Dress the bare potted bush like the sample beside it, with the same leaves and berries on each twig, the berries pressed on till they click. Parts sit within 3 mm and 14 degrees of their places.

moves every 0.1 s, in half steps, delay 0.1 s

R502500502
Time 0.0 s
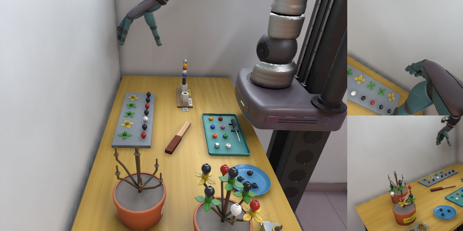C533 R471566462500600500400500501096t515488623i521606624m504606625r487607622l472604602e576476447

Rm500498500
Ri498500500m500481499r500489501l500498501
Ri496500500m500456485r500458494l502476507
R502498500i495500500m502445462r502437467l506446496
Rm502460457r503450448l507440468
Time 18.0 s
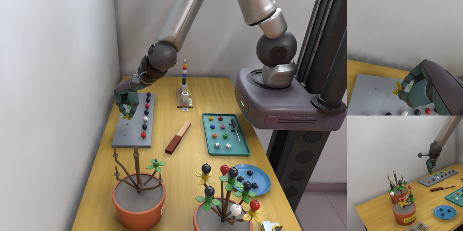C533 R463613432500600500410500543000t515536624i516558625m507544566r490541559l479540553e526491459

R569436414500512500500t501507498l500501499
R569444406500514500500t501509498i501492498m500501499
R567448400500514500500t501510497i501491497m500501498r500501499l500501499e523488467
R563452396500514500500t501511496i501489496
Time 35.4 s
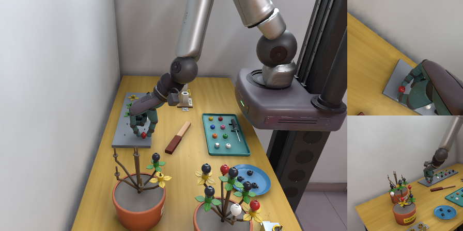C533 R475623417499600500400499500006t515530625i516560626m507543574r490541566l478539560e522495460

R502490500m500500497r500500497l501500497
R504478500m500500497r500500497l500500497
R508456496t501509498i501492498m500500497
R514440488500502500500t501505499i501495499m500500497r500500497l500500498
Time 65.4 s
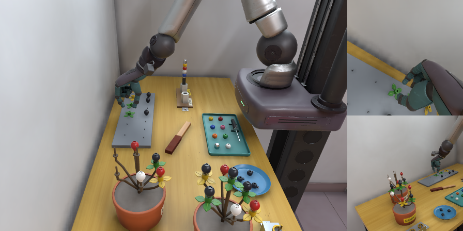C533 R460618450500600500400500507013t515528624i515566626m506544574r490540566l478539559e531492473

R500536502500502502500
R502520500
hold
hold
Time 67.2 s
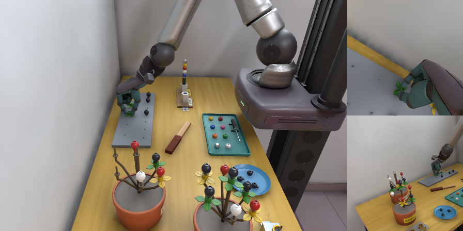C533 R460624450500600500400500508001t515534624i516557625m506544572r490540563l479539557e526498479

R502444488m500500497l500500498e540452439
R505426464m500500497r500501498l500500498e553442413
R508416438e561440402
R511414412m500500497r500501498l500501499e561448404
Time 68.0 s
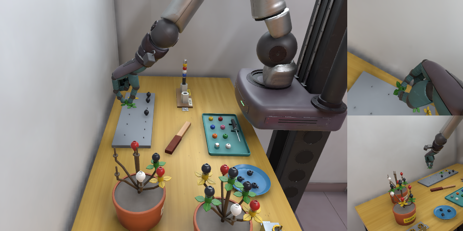C533 R461602431499600500400499508001t515535624i516557625m507544566r490541559l478541553e542483457

R516440376500502498500t501507498
R516444374t501508498i501493498m500500499l500501499
R516446374t501510497i501492497m500501498r499501499
R516450374t501511497i501490497r499501498e479508475
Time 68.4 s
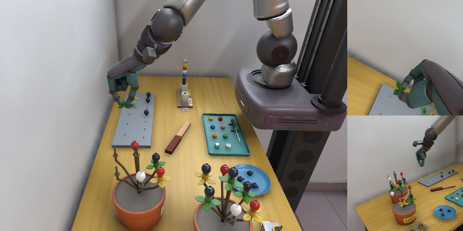C533 R464591410500600500400500508001t515535624i516557625m507544565r490542558l478541552e545482452

R516452374l500500499
R516456372t501508498i501494498m500500499
R516458372t502505499i501495499
R516460370m500500501r500500501l501500501
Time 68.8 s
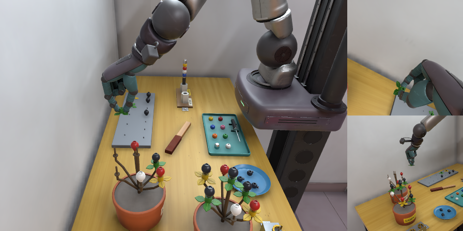C533 R466583388500600501400500509001t515535624i516557625m507545563r490543556l478542551e540483447

R516462370t501506498
R516468370498502500500m500499501e452534437
R516476370m500499501e452540429
R514490378i501494498e454544425
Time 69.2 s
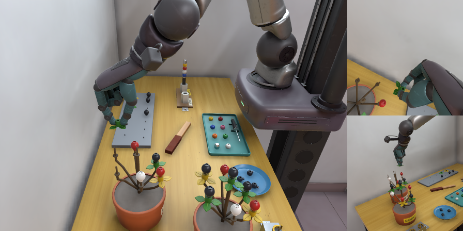C533 R468577365500600500400500509001t516535624i516557626m507545564r490543557l478542552e533487437

R513506388e462546423
R510526422e470540437
R507540458i500495498e479530457
R502536486r500499501e487518478
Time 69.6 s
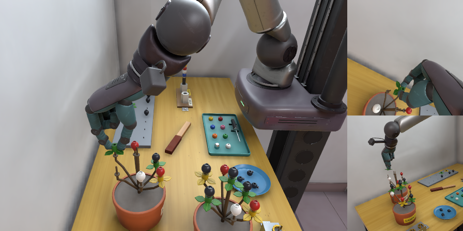C533 R470577345500600500400500509001t515535624i516557626m507544565r490543557l478542552e526495425

R502522500e492510490
hold
hold
R502498502
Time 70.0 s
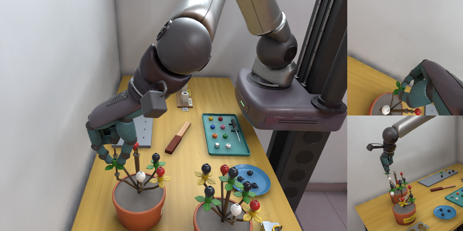C533 R470582344500600500400500509001t515535624i516557625m507544565r490542558l478541552e525497422

hold
R502498500504500502500
R504500498518500507500
R506500496526500509500
R506500496522500509500
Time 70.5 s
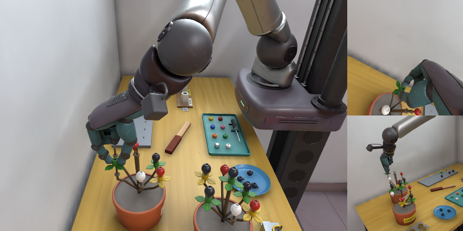C533 R470582344499600503400499509001t515535624i516557625m507544565r490542558l478541552e525498421

R504502500512500504500
R502504502
R502510504
R502516502
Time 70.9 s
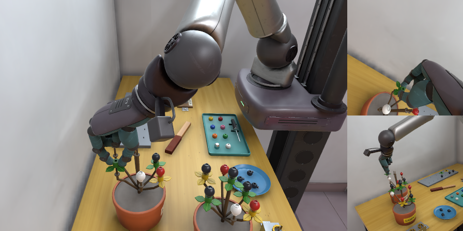C533 R471583343496599513401495509001t515535624i516557625m507544565r490542558l478541552e525500416

R502522502
R502520502
R502516502
hold
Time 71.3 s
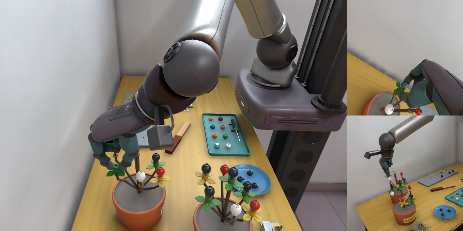C533 R471586343496599513401495509001t515535624i516557625m507544565r490542558l478541552e524501415

hold
hold
R502500502t501505499
R502498502t500502499i500498499
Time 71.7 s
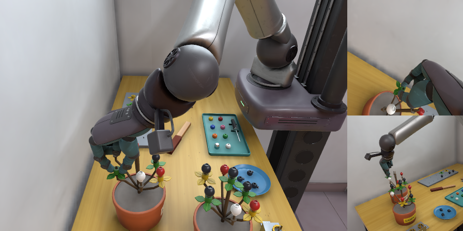C533 R471588343496599513401495509001t515535624i516557625m507544565r490542558l478541552e524501415

R502478502t500499500i500501500
R502454506t500498500i500503500
R501434528498506500500t500496500i499505500
R498428556498510500500t500493500i499508500m500500502r500500502l500499502e521464547
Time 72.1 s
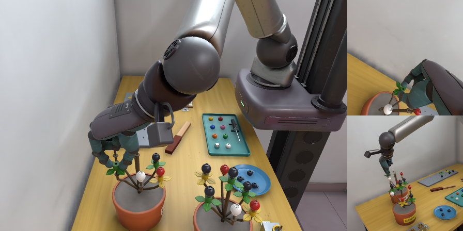C533 R471583344496599513401495509004t515533624i516559625m507544565r490542558l478541552e525500416

R493440590498514500500t500495500m500501504r500498503l500498504e524456565
R491460616498518500500m500500504r500497504l500500503e530454573
R492482630496520502500i500501500m499500504r500498503l500500503e536454573
R492494634496522500500r500500502
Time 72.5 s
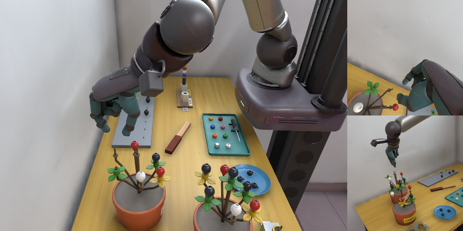C533 R469574359497599512402495518013t515528624i515567625m507544569r490539562l478540556e529493426

R492502634496522500500m500500502r500500502l500500502
R492508634498524500500m500500502r500500502
R492514636498524500500m500500502
R492518636498524500500m500500502r500501501
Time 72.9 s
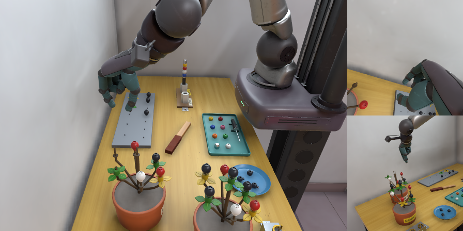C533 R468575381498600510405495531013t515527624i515567625m506544572r490539564l478540558e537486437

R490520636496524500500m500500502r500501501l501499501
R492522634496526500500r500501501
R492524632496526502500e527490535
R492526632496526502500l500499501
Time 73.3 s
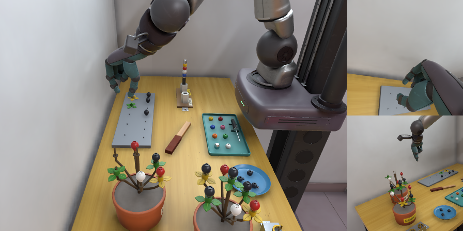C533 R466579404499600507411496545013t515527624i515567625m506544574r490540566l479540559e544482444

R490530632496526502500
R490532632496526500500
R492534632496526500500
R492536630496526500500
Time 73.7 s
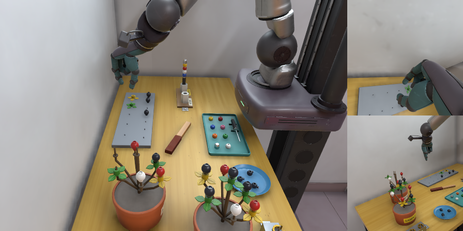C533 R464584427500600505419497558013t515527624i515567625m506544574r490540566l478539560e548481449

R492540628498524500500
R492542628498524502500
R492548626498522502500
R494550624496522502500e467514531
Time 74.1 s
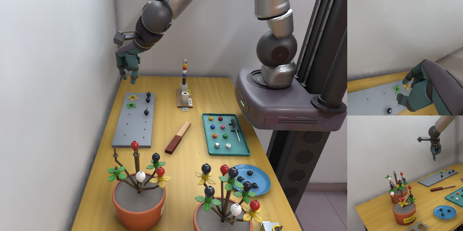C533 R462591449500600503428498569013t515527624i515567625m506544574r490540566l478539560e546481452

R492556622496522500500
R495562618496520500500
R493570608498518502500
R495574592498514502500
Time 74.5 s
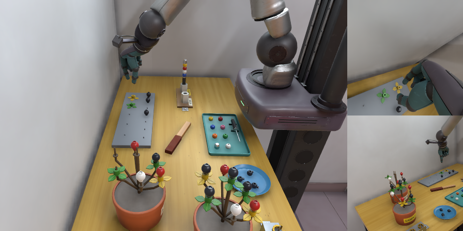C533 R461602469500600501437500578013t515527624i515567625m506544574r490540566l478539560e540484458

R498572564500510502500
R501566538500506500500
R501544518
R502522506
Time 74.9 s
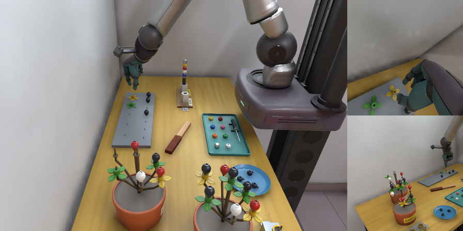C533 R460614480500600500442500581013t515527624i515567625m506544574r490540566l478539560e530489461

hold
R502500500
hold
hold
hold
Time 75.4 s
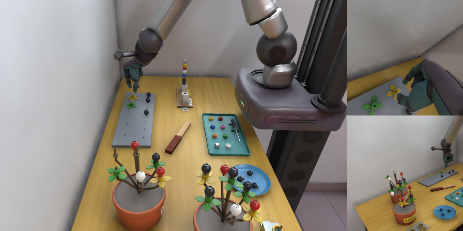C533 R460616480500600500442500581013t515527624i515567625m506544574r490540566l478539560e528491461

R502518500
R502538500
R502548500500498500500
R502540500e470524507
R502524500
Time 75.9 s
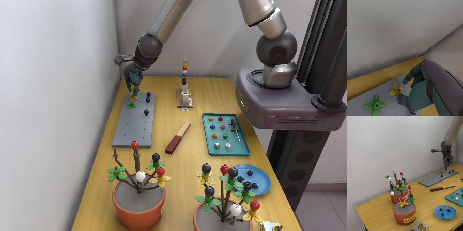C533 R460621480500600500442500581013t515527624i515567625m506544574r490540566l478539560e524493461

hold
hold
hold
hold
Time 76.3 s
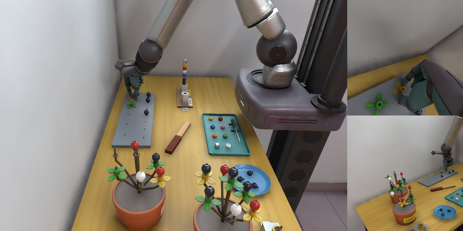C533 R460624480500600500441500581013t515527624i515567625m506544574r490540566l478539560e522495462

Rt500504500i500495500
hold
Rt500504500i500495500
Rt500503500i501495500
Rt500503500i501495500
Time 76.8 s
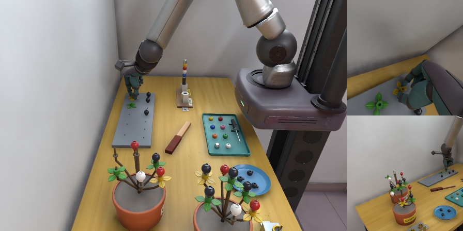C533 R460624480500600500441500581006t515532624i515561626m506544574r490540566l478539560e522495462

Rt500503500i501495500
Rt500504500i500495500
Rt500501500i500498499
Rt501505498i501493497m500500499r500500499l501500499
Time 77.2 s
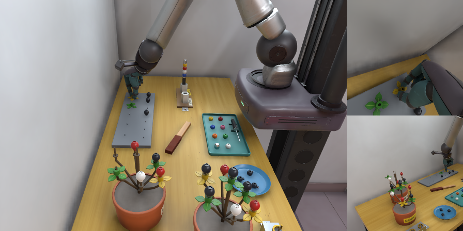C533 R460624480500600500441500581002t515534625i516557626m506544574r490540566l478539560e522495462

Rt501511496i502489495m500500497r500500497l501500497
Rt501514495i502487495
Rm500500497r500500497l501500497
R502494502m500500497r500500497l501501497
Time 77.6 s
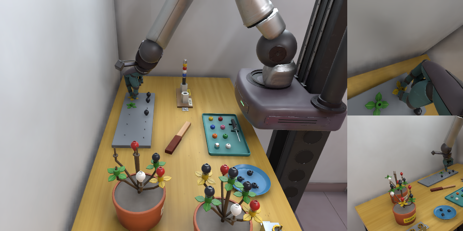C533 R460624480500600500441500581000t515535624i516556625m506544571r490540563l479539557e522495462

R502484502m500500497
R502468496m500500497r500500497l500500498
R502448488m500500497l500500498
R503430466500494500500m500500497r500501497l500500498
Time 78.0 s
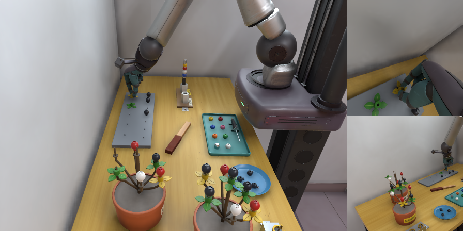C533 R460621480500600500441500581000t515535624i516556625m506544568r490540560l479539554e523494462

R506422436500486500500
R509422408500478500500m500500497l500501499
R509426388500472500500
R510434378500468500500m500501498r500501499l500501499
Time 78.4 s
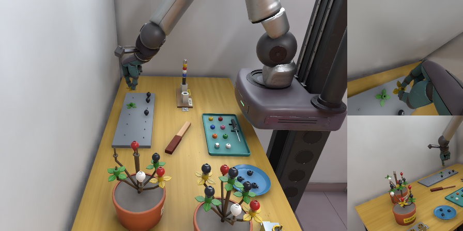C533 R460608469500600500435500576000t515535624i516556625m507544564r490541557l479540552e533487459

R510440374500466500500
R510444372498464500500
R510448372498464500500r499501499l500501499e536486487
R510452370498462500500
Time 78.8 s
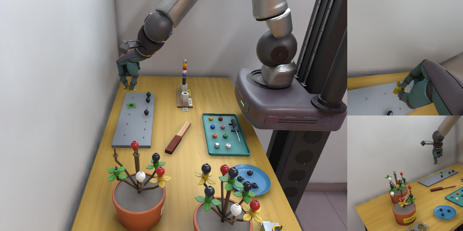C533 R462597447500600500421499561001t515535624i516556625m507545563r490542557l478541551e543482453

R510454370500462500500
R512456368500462500500
R512458366500460500500
R512460366500460500500
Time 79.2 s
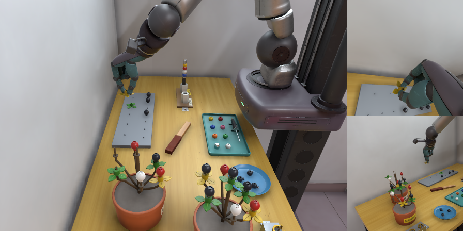C533 R463590424500600500409499541001t515535624i516556625m507545563r490542556l478542551e547481451

R510462366498460500500
R510462366498462500500
R510464366498462500500e474510487
R512466366500464500500e466512485
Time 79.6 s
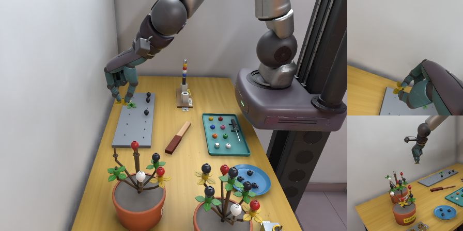C533 R465583400500600500402500519001t515535624i516556625m507545563r490542556l478542551e546481448

R512468366500464500500e461516481
R512470366500466500500e457520473
R510474366498468500500e453524467
R510478370498472500500e451526461
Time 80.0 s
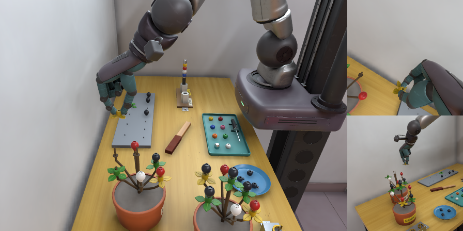C533 R466578377500600501400500498001t515535624i516556625m507545563r490542556l478542551e540484445

R509486380498476500500e451530457
R509502406498482500500
R508524442
R505530474
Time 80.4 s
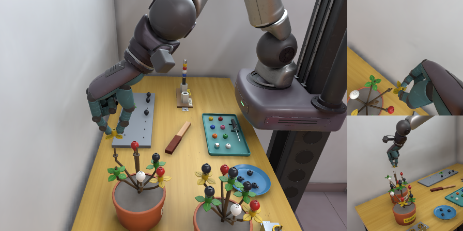C533 R467577357500600500401500484001t515535624i516556625m507545563r490542556l478542551e532488438

R502522492
R502508500
hold
hold
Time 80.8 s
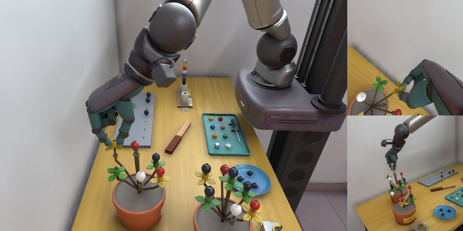C533 R468581355500600500401500484001t515535624i516556625m507545563r490542556l478542551e529490435

hold
R502500500510500504500
R504502498520500505500
R504502496520498505500
R502502500
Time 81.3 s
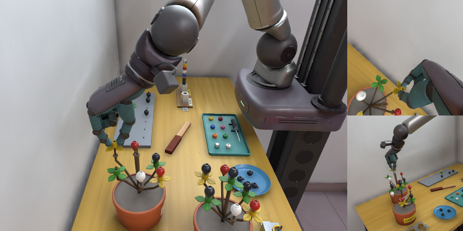C533 R468581355499600506401500484001t515535624i516556625m507545563r490542556l478542551e529491433

R502504502
R502506504
R502514502
R502520502
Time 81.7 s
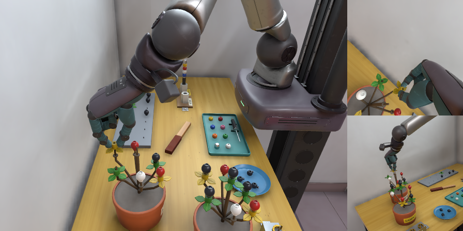C533 R468582355498600510401499483001t515535624i516556625m507545563r490542556l478542551e528492431

R502522502
R502518502
R502510502
hold
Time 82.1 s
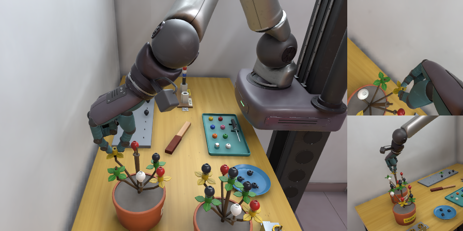C533 R468586355498599510401499483001t515535624i516556625m507545563r490542556l478542551e527493430

hold
hold
R502500502t502510497i502491497r500501500
R502498502t501503499i501497499r500501500
R502478502t500499500i500501500r500499500
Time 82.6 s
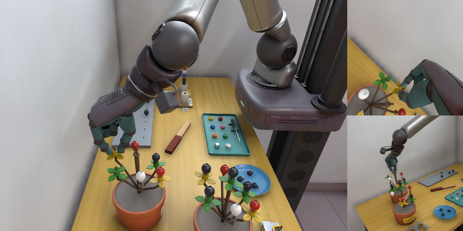C533 R468586355498600510401499483001t515535624i516556625m507545563r490543556l478542551e527493430

R504458508t500497500i499503500r500499500
R505454538498500500500t500495500i499505500
R508466574t500491500i499510500m500498503r500499504l500498504e536466555
R509486606496500500500t500494500m500499504l500499503e546462567
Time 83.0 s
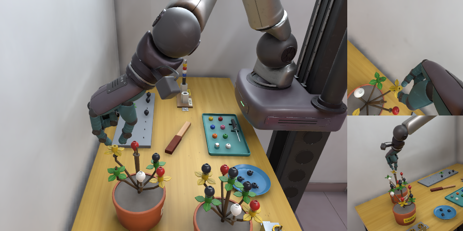C533 R468581358498600509402499483007t515531624i516561625m507545563r490542556l478542551e530491432

R510504622m500499507r500499507l501498505
R512516630496500500500m500500504l501499503
R512524632t500500501r500500504
R512528632496502498500m500500502r500500502l500500502
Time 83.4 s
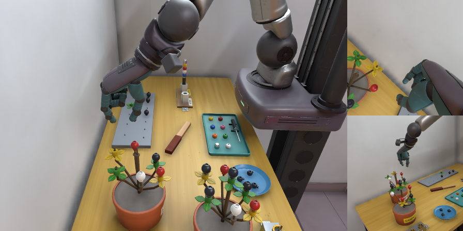C533 R469582378498600507402499483015t515526624i515568625m507544569r490540563l478539556e539484444

R512530632r500500502
R512532630496500498500m500500502l500500502
R512534630m500500502
R512538628496500500500m500500502l501500502
